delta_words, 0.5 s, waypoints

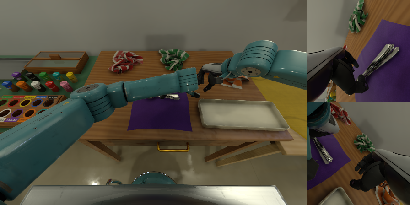R 220 370 353, 0 100 0, -25 0 97, 28, tips 15 25 124, 21 68 125, 4 68 125. L 29 431 364, -40 91 0, 7 3 -100, 15, tips 18 -26 107, 17 -68 108, 6 -44 74. Base. Head 0 55. Camera 1291, 0 82 57, 100 0 0

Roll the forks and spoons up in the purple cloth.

R left 47 down 19 away 45 cw 10 close 1t500500500i500499500m500500500 L left 12 up 30 away 9 tipaway 1 cw 2 tipright 12 open 1t500500500i500500500m500500500 B500499500
